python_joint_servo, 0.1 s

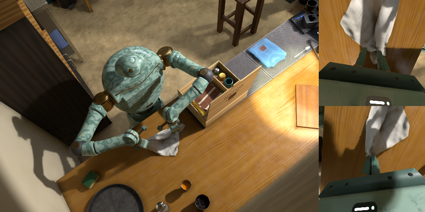R joints 116 61 -98 130 -108 90 -78, 418 -201 109, 3 22 -98, 87 47 13, 2. L joints 117 15 -102 106 -107 87 -40, 446 -8 92, 3 -9 -100, -97 24 -5, 30. Torso joints 218. Base. Camera 1007 -249 1650, -43 16 -89, 60 79 -15
right.servo_j([2.025, 1.072, -1.716, 2.270, -1.881, 1.579, -1.365])
right.gripper.move(0.002)
left.servo_j([2.042, 0.262, -1.775, 1.859, -1.867, 1.519, -0.698])
left.gripper.move(0.030)
torso.move(0.218)
base.move(0.000, 0.000, 0.000)

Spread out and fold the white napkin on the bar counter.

right.servo_j([2.023, 1.080, -1.731, 2.279, -1.885, 1.559, -1.596])
right.gripper.move(0.000)
left.servo_j([2.050, 0.156, -1.810, 1.640, -1.801, 1.539, -1.068])
